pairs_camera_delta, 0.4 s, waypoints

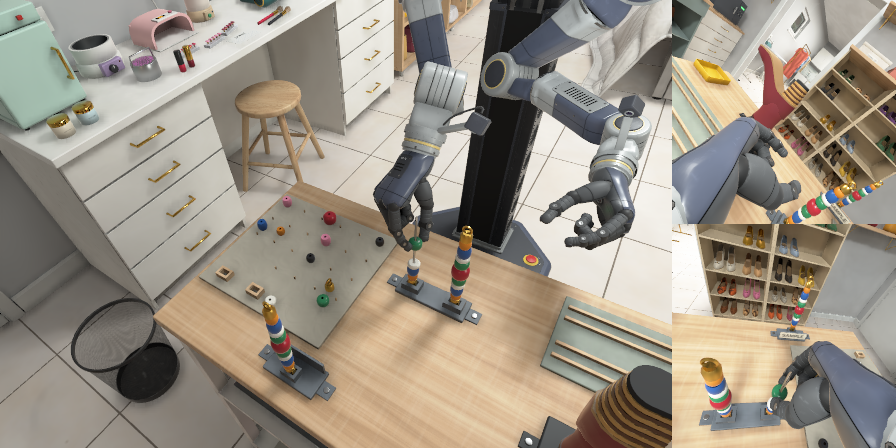R 128 24 690, 28 86 42, -85 43 -31, 8, tips 15 31 124, 15 63 125, 7 45 64, -10 41 58, -22 41 52. L 331 7 624, -91 41 -4, -32 -65 68, 21, tips 16 -21 125, 15 -72 125, 7 -44 74, -10 -40 66, -22 -39 60. Base. Camera 652, -9 -70 -71

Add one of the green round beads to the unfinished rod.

R: position x=+3 y=+26 z=+26 rotation rx=-0.1 ry=+0.1 rz=-0.1 grip=-8 thumb thumb_x=+0 thumb_y=+4 thumb_z=-1 index index_x=+0 index_y=-4 index_z=+0 middle middle_x=+0 middle_y=+0 middle_z=+0 ring ring_x=+0 ring_y=+0 ring_z=+0 little little_x=+1 little_y=-1 little_z=+0 | L: position x=+0 y=+0 z=+0 rotation rx=+0.0 ry=+0.0 rz=+0.0 grip=+1 thumb thumb_x=+0 thumb_y=+1 thumb_z=+0 index index_x=+0 index_y=+0 index_z=+0 middle middle_x=+0 middle_y=+0 middle_z=+0 ring ring_x=+0 ring_y=-1 ring_z=-1 little little_x=+0 little_y=+0 little_z=+0 | base forward=+0 left=+0 turn_left=+0.0
